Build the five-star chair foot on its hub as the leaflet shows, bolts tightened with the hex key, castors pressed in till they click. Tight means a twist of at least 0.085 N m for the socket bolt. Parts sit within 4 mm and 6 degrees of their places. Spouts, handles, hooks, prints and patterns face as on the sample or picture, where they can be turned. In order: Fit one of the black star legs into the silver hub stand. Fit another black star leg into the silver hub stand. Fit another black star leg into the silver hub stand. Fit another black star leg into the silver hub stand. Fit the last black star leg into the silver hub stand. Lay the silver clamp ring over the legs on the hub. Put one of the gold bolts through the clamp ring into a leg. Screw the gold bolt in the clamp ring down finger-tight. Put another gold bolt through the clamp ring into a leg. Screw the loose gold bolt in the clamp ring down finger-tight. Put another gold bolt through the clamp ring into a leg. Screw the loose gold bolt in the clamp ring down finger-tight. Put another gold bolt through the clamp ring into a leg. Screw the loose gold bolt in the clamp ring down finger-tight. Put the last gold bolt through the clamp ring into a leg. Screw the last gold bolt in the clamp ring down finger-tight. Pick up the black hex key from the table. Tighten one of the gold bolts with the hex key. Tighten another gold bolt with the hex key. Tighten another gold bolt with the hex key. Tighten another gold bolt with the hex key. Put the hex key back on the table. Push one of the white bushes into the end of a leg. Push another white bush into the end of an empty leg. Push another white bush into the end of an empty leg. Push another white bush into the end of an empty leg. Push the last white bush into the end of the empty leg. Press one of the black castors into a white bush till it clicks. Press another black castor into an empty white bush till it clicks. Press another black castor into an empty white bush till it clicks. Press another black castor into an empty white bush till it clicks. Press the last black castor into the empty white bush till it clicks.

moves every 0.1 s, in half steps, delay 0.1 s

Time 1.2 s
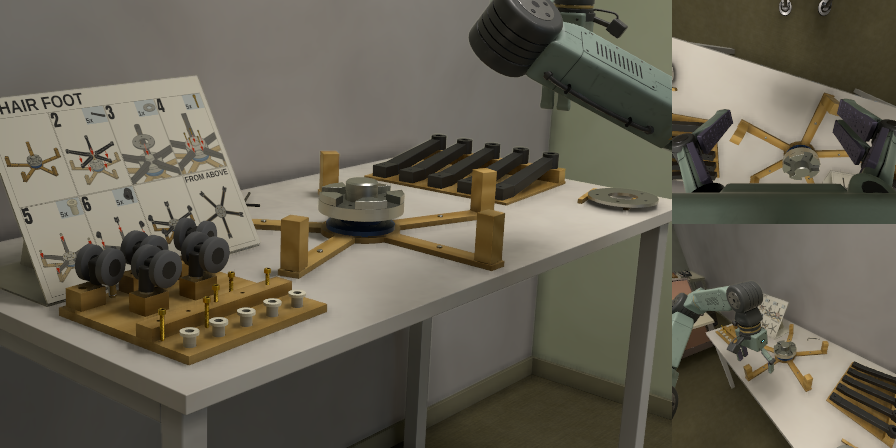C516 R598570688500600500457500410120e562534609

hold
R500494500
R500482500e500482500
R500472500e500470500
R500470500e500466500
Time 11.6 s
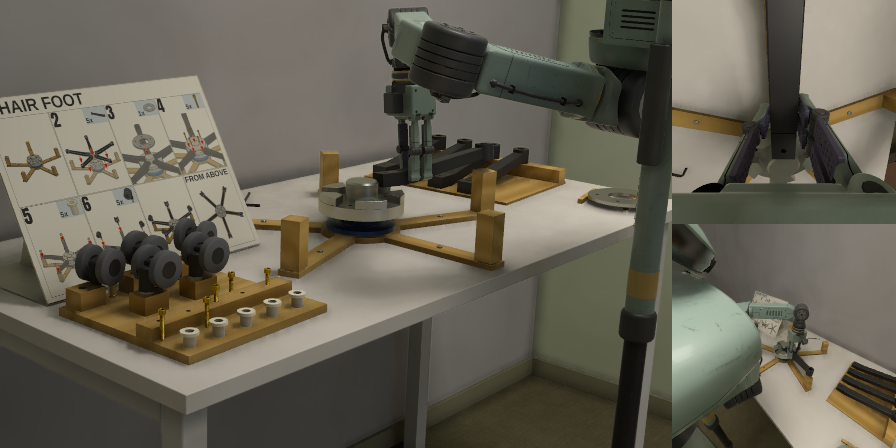C516 R540606720507599489549487414032e544548637

R499504502
R499504502505500503500
R500504500510500505500
R502506499512500507500
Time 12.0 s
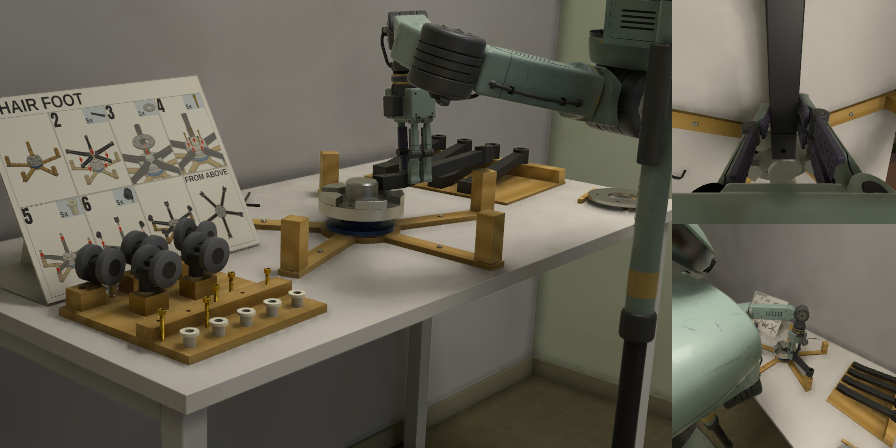C516 R540607721507599489550487414032e544549637

R501508498512500507500
R501508498512500505500
R501508498509500503500
R502508499505500503500
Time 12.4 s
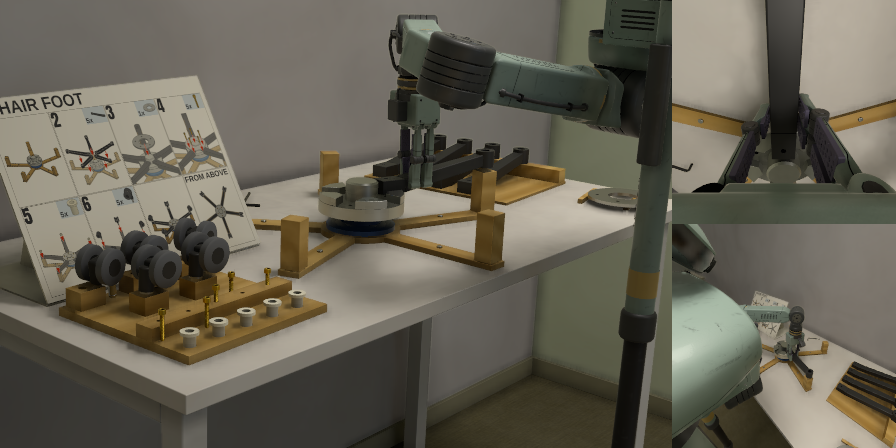C516 R541609720502600498550497414032e547551631

R500506500
R500504500
hold
hold
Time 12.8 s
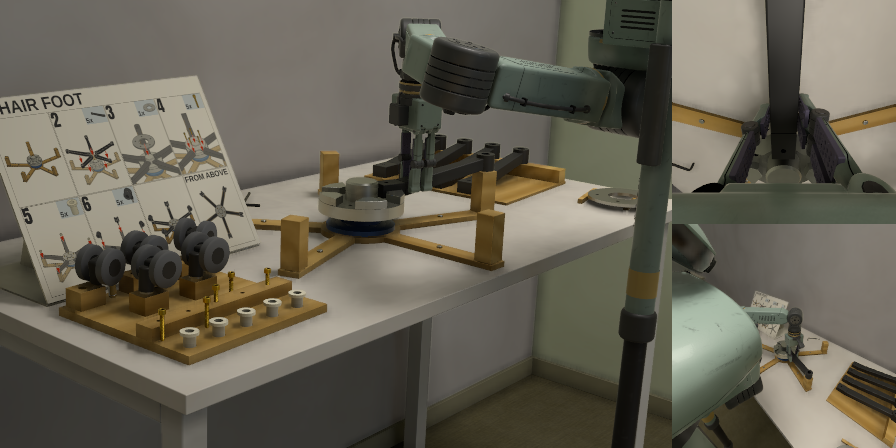C516 R541610720500600500551500414032e547553630

R500500500502500499516
R500500500500500500500
hold
hold
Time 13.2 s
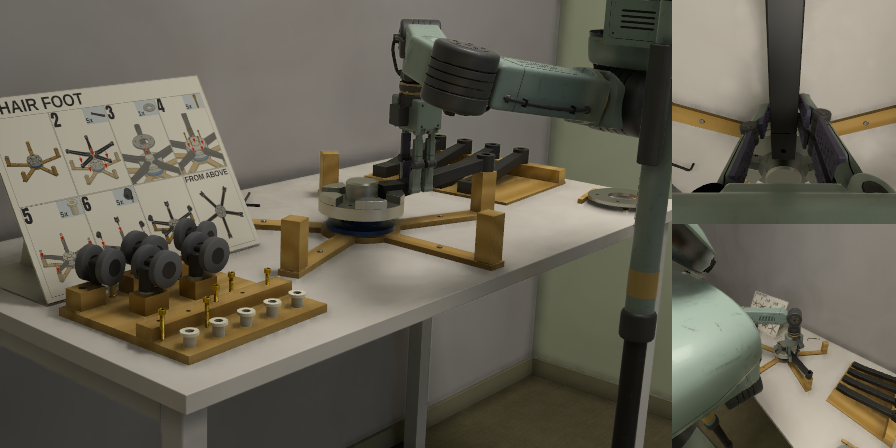C516 R541610720500600500550500414042e547553630

hold
hold
R500488500
R500472500
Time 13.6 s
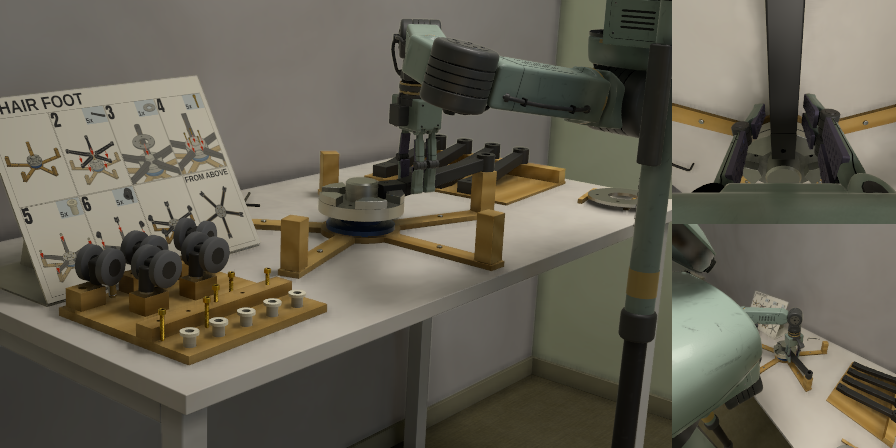C516 R541610720500600500550500414048e547553630

R501446502
R508428512500500500497
R526434546500494500500
R545460580500488500500
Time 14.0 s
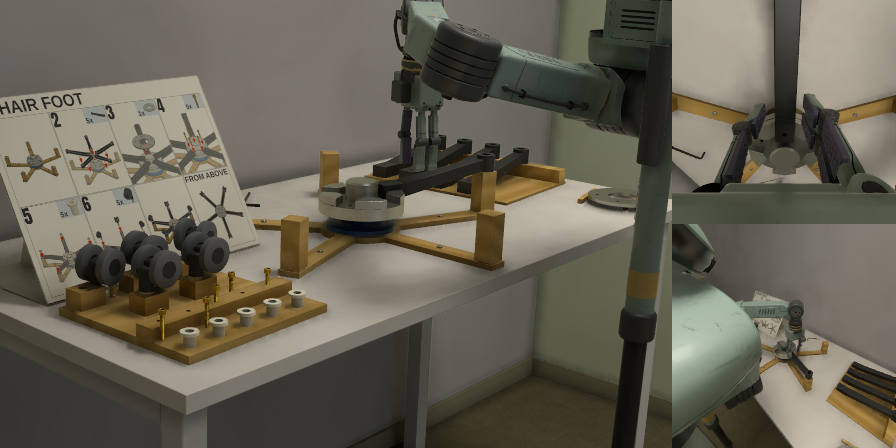C516 R542599722500600500551500414045e548548631

R558482604500484500500
R562494611500482500500
R566504614500482500500
R563510613502484499500
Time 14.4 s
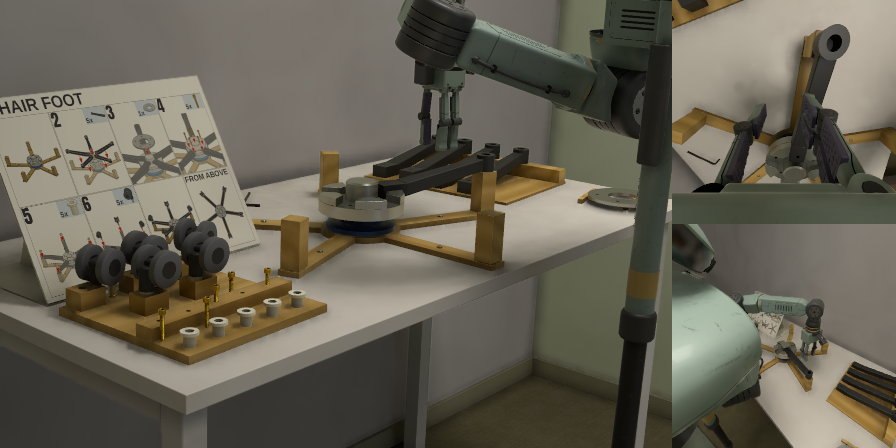C516 R555595746500600499562500421045e539537657

R562516611502484499500e474506629
R562518611502482499500e480520634
R563526613502482499500e490518634
R562530609502484499500e504506626
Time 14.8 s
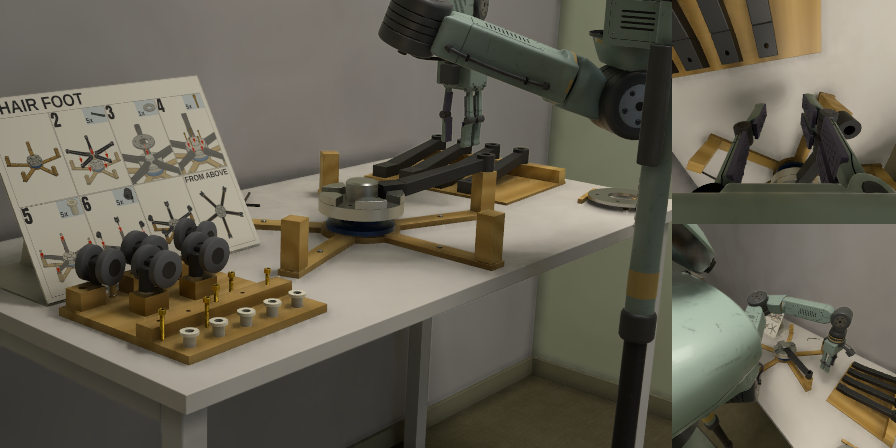C516 R566598766500600499570500428045e535538678

R561534607502484499500
R558538604502484499500
R546544582502486499500
R532548559502490499500
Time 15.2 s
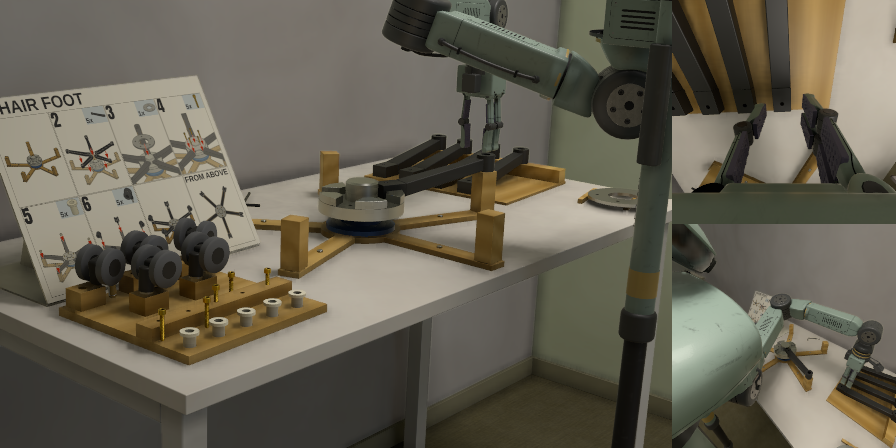C516 R579605787500600499577499437045e538539704

R518544532
R506534513502498501500
R501518502
hold
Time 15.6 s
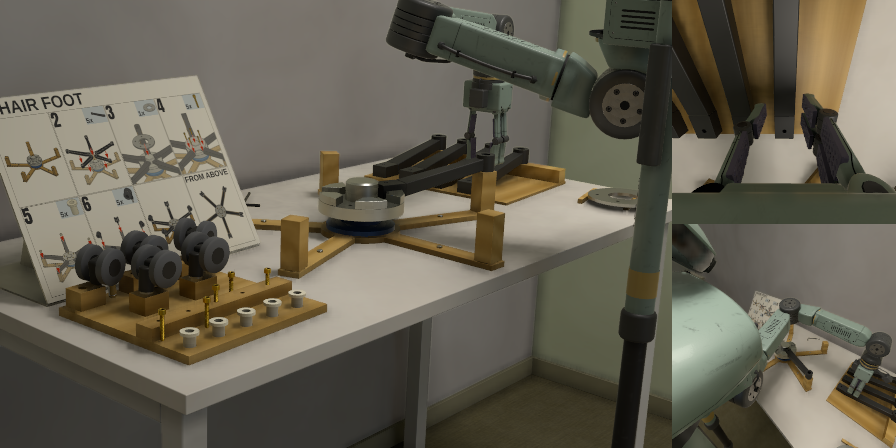C516 R582614793500600500580500439045e540543714

hold
hold
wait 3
R500512500
R502524499
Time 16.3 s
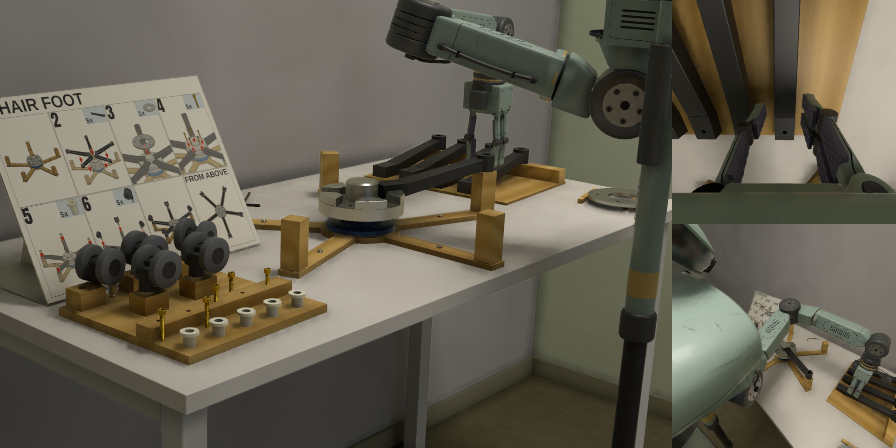C516 R582614793500600500580500439045e539544714

R501536498
R502540499
R500538500
R500530500
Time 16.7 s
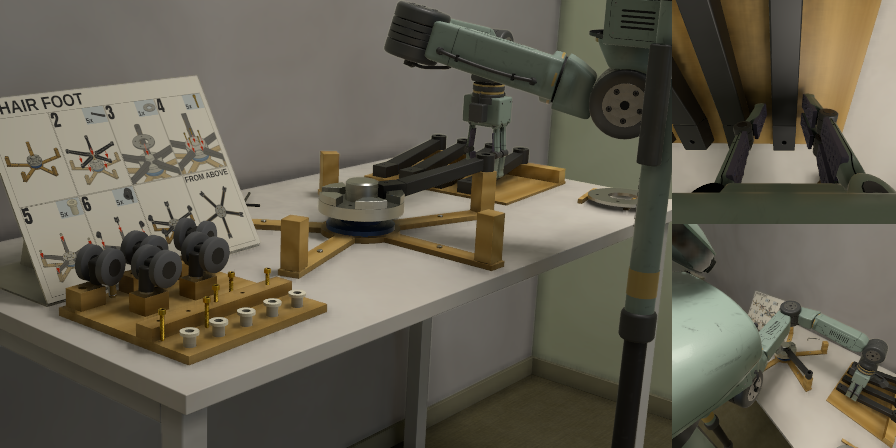C516 R582622793500600500580500439045e539547715

hold
R500504500
hold
R500500500499500498460
R502500499499500498460
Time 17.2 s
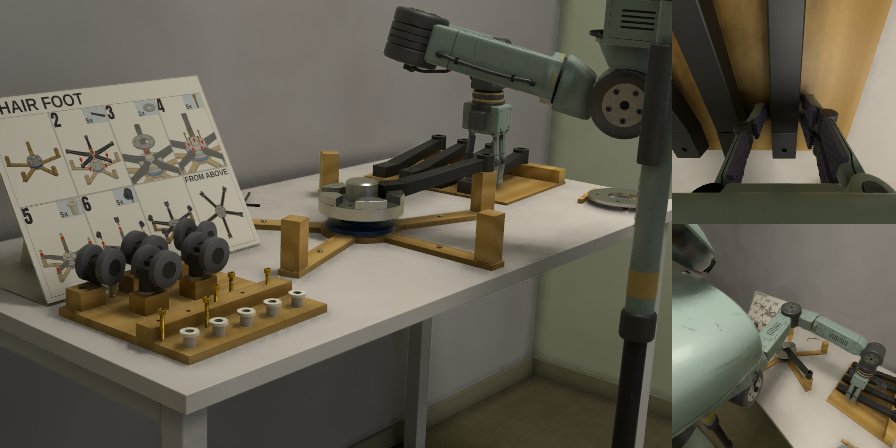C516 R582624793500600500580500439045e539548715

R500500500500500500460
R500500500500500500463
hold
hold
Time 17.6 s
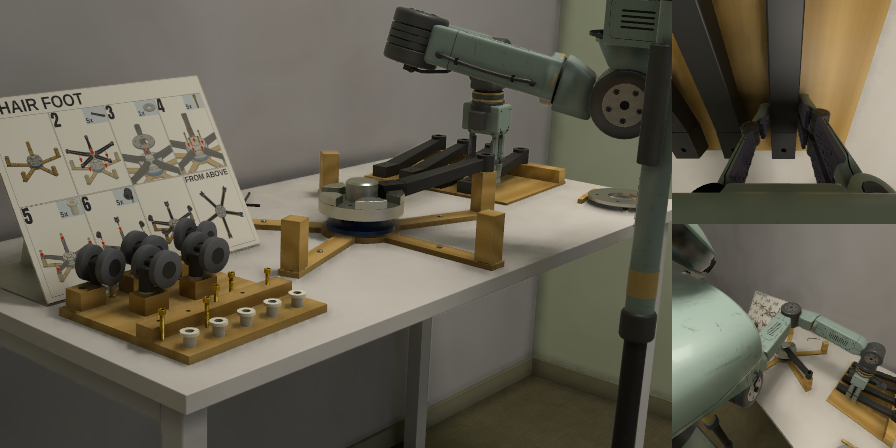C516 R582624793500600500580500439033e539548715

hold
hold
hold
hold
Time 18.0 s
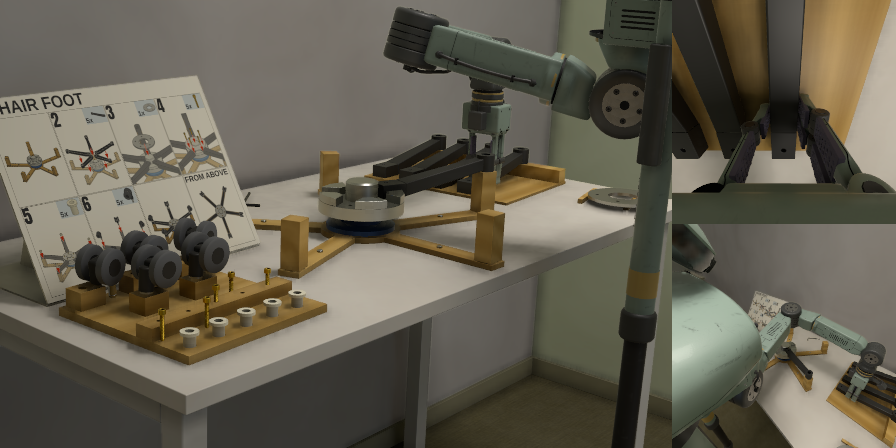C516 R582624793501600500580499439032e539548715

R500488500
R498472499
R492446494500498500500
R480426483500492500500
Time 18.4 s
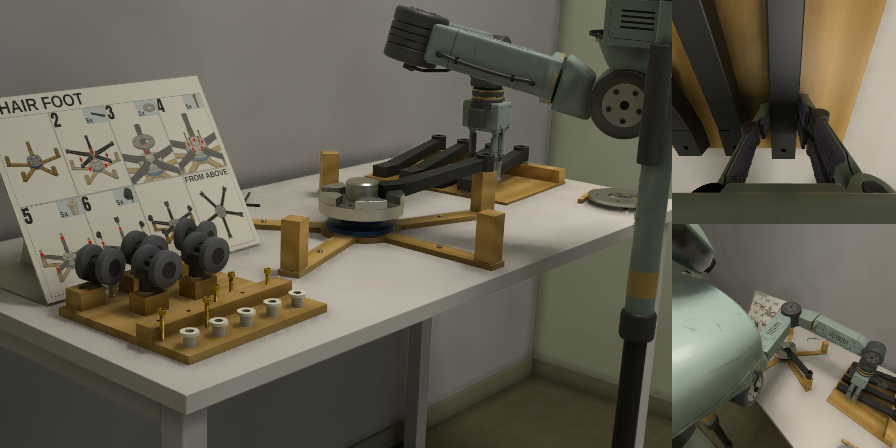C516 R582620793501600500580499439032e539546714

R456426459499470498500
R430434435499448496500
R418448422499438496500
R413454420499438496500e484494390
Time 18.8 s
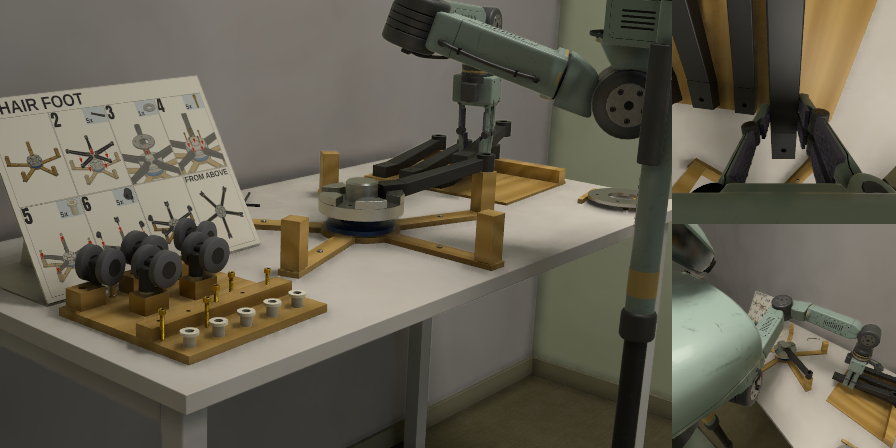C516 R574608785502600500590499456032e537539702

R410460416497438497500e484516390
R408466415498438494500e494510391
R405472414499436496500
R405476414499436496500
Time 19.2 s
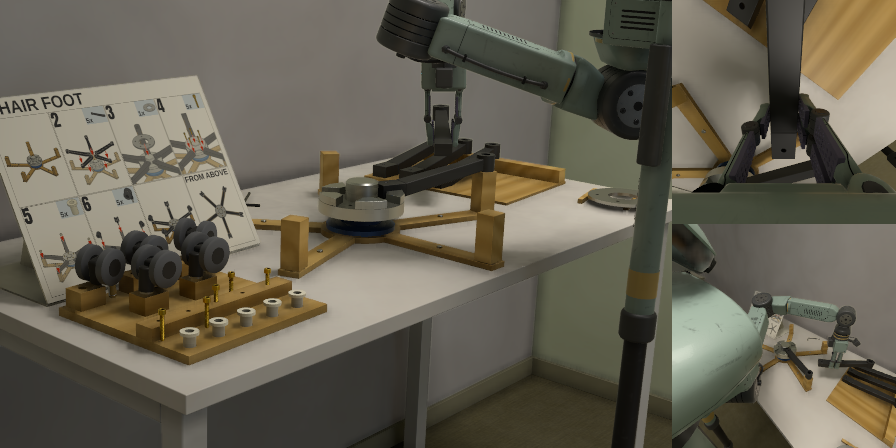C516 R556599768505600501600495499032e534539679

R408480415501438498500
R405484412501438498500
R407488413501440498500
R405492412501438496500
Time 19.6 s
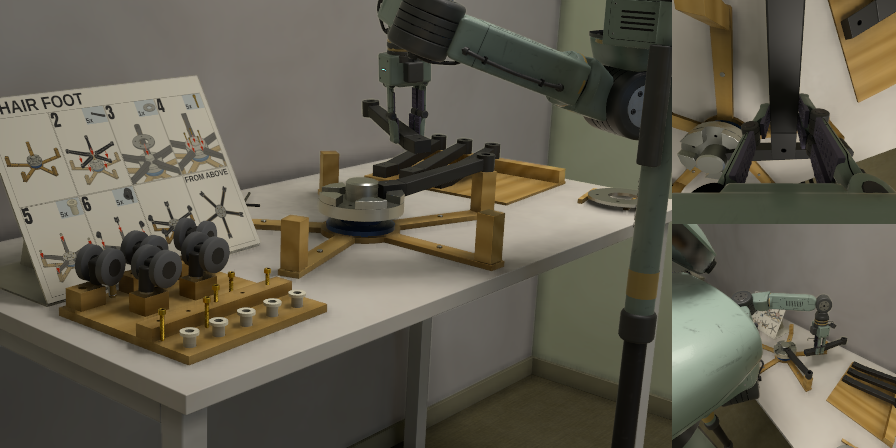C516 R536595750506600504590493542032e538537658

R406496416501438498500
R405500414501438498500
R408506415502440499500
R408512415502440499500
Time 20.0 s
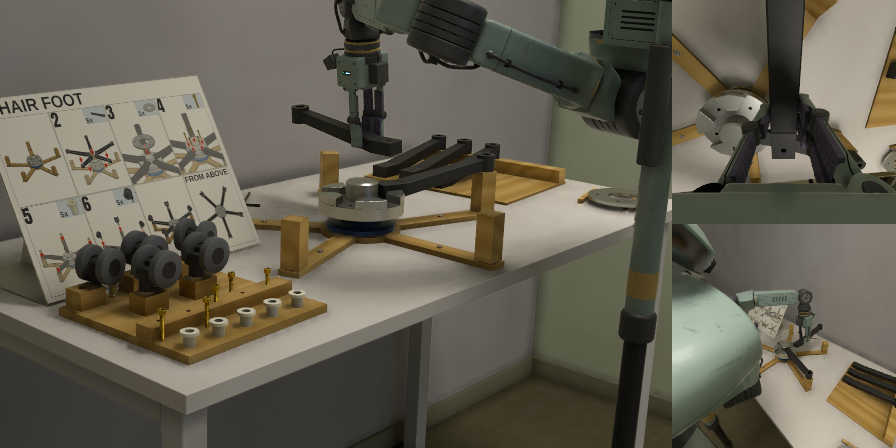C516 R517594732507599508563490577032e544537643

R408516417504440501500
R411520420504442501500
R431528437502454501500
R451534456500468500500
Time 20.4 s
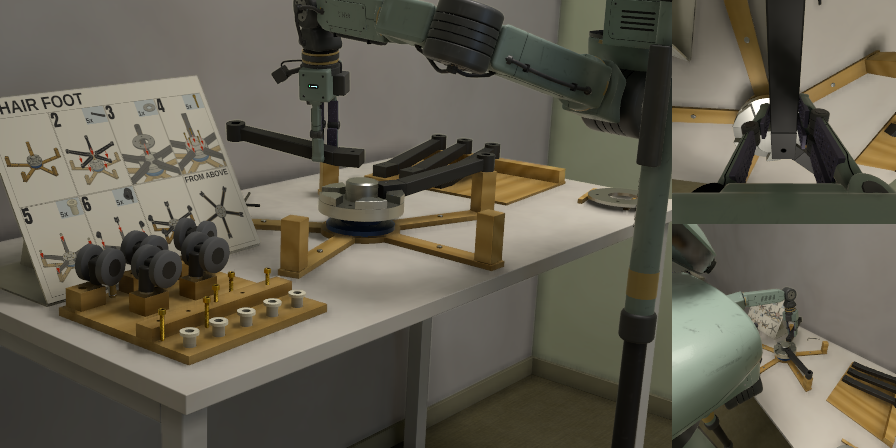C516 R496598713503599513520486597032e549540633

R475534478501484502500
R491530492
R500518500
hold
